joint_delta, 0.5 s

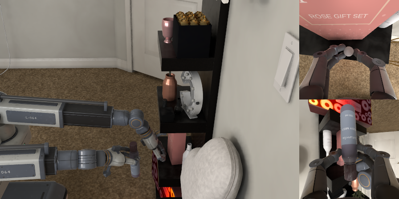R joints -9 85 16 51 -40 -153, 633 49 133, 63 61 -47, -70 71 -1, 31, tips 0 -24 145, 12 25 146, -12 24 146. L joints -1 85 178 -3 -57 96, 761 170 24, 47 3 -88, 7 -100 0, 16, tips 0 18 145, 12 -17 147, -12 -15 146. Torso joints 186. Camera 677 -922 967, 2 86 -50, 100 -2 0

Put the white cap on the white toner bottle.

R500500500500500500485t500524490i500481494m500480493 L498532471500468500485t500493498i500506498m500505498
